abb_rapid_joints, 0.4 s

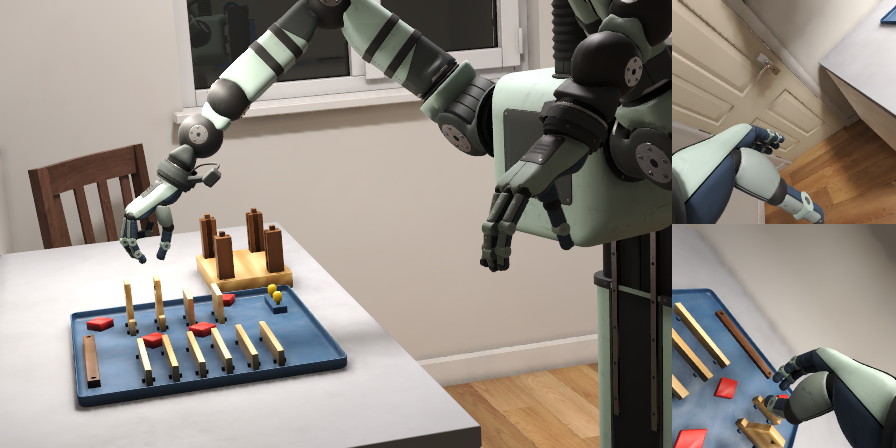R joints 144 28 -9 96 6 -6 -19, 566 -411 142, 0 0 -100, 97 -23 0, 16, tips 13 25 104, 20 54 105, 5 54 105, -8 34 56. L joints 156 -13 -59 121 -56 -12 -14, 437 352 266, 0 0 -100, -100 0 0, 81, tips 13 10 103, 18 -89 104, 3 -89 105, -11 -90 102. Torso joints 683. Base. Camera 1144 1218 554, -48 -85 -22, -86 50 -7
T_ROB_R: MoveAbsJ [144.3,27.6,-9.0,95.8,6.2,-6.0,-19.2], vmax, fine, tool0;
T_ROB_R: g_MoveTo 16.3;
T_ROB_R: Set_thumb [12.8,25.2,103.8];
T_ROB_R: Set_index [19.8,54.0,104.9];
T_ROB_R: Set_middle [4.8,54.2,104.8];
T_ROB_R: Set_ring [-8.3,33.5,55.5];
T_ROB_L: MoveAbsJ [155.5,-13.1,-58.9,120.6,-55.9,-12.5,-13.6], vmax, fine, tool0;
T_ROB_L: g_MoveTo 80.6;
T_ROB_L: Set_thumb [12.6,10.3,103.3];
T_ROB_L: Set_index [17.7,-89.0,104.3];
T_ROB_L: Set_middle [3.4,-89.5,105.3];
T_ROB_L: Set_ring [-10.5,-90.1,102.1];
Set_torso [683.0];
Set_base [0.0,0.0,0.0];

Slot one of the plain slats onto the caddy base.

T_ROB_R: MoveAbsJ [132.1,16.5,2.7,89.1,12.7,-3.5,-5.2], vmax, fine, tool0;
T_ROB_R: g_MoveTo 19.7;
T_ROB_R: Set_thumb [13.0,22.6,104.6];
T_ROB_R: Set_index [19.8,55.5,105.1];
T_ROB_R: Set_middle [5.8,55.3,105.6];
T_ROB_R: Set_ring [-8.3,34.0,55.4];
T_ROB_L: MoveAbsJ [155.6,-13.1,-59.0,120.7,-56.0,-12.5,-13.6], vmax, fine, tool0;
